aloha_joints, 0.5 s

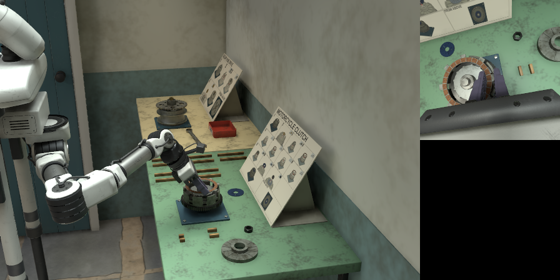R joints 83 91 -81 131 70 -73 -129, 713 -103 109, 59 1 -81, 1 -100 -1, 16. Torso joints 614. Base. Camera 483 -1480 848, 17 91 -38, 98 -18 -1
[1.440, 1.581, -1.406, 2.288, 1.215, -1.269, -2.248, 0.15, 0.614, 0.000, 0.000, 0.000]

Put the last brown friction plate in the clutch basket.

[1.432, 1.579, -1.423, 2.283, 1.201, -1.275, -2.239, 0.00, 0.614, 0.000, 0.000, 0.000]
